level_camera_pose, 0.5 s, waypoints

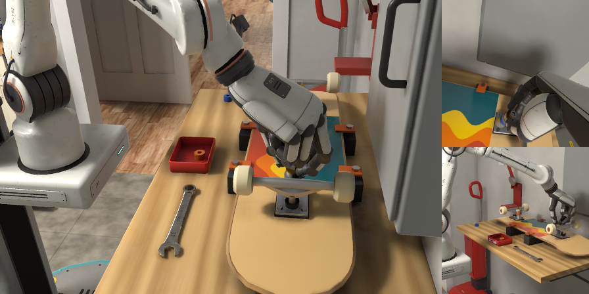R 107 433 698, 8 98 18, 90 1 -44, 18, tips 22 47 176, 34 86 178, 9 87 178, -14 59 84, -31 57 76. Base. Camera 573, -2 50 87, 100 4 0
R527608425508598518590501456018t500500500i500500500m500500500r500500500l500500500 B500500500

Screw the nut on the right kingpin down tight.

R527608424510597521599489507020t500499501i500501500r500498509l502498508
